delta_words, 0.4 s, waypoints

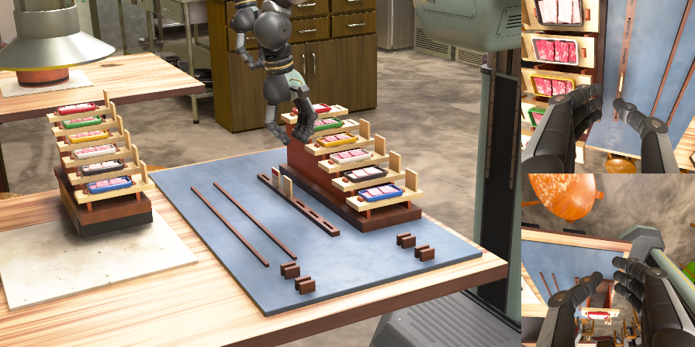R -28 384 1864, 15 97 -21, 80 0 59, 15, tips 0 -17 145, 23 15 146, 0 15 146, -23 15 147. L 46 458 1440, 14 99 6, -91 15 -39, 14, tips 0 17 145, 23 -16 147, 0 -15 146, -23 -16 147. Base. Camera 616, -2 35 94, 100 5 0

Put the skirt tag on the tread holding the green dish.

R right 0 open 1t500500500i500500500m500500500r500500500 L left 16 down 64 near 8 tipaway 0 open 1t500500500i500500500m500500500r500500500 B500500500
